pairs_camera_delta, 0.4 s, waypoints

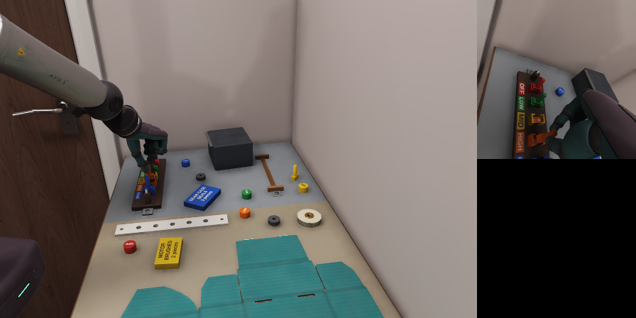R -221 15 890, 5 88 48, 38 -46 80, 0, tips 15 36 124, 16 56 126, 7 45 63, -11 42 56, -22 42 51. Base. Camera 483, -3 -89 -45

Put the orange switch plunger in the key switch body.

position x=-1 y=+1 z=+1 rotation rx=+0.1 ry=+0.1 rz=+0.3 thumb thumb_x=+2 thumb_y=+11 thumb_z=-3 index index_x=+2 index_y=-11 index_z=-5 middle middle_x=+0 middle_y=+0 middle_z=+0 ring ring_x=+0 ring_y=+0 ring_z=+0 little little_x=+0 little_y=+0 little_z=+0 | base forward=+0 left=+0 turn_left=+0.0
